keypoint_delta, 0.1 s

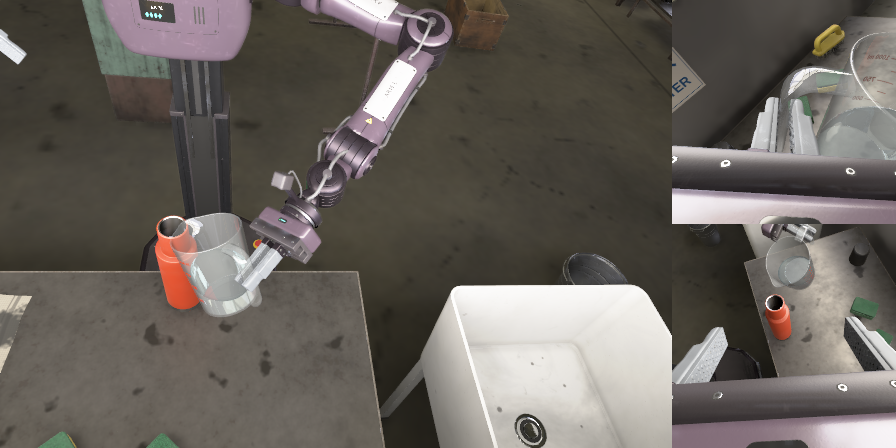R -390 403 522, 73 68 -10, -15 1 -99, 110. L -43 635 396, -54 33 -77, -67 39 64, 10. Camera 944, 12 76 64, 99 -15 0

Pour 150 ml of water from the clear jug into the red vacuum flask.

R500500500500500501500499501 L483485490497494499481499511
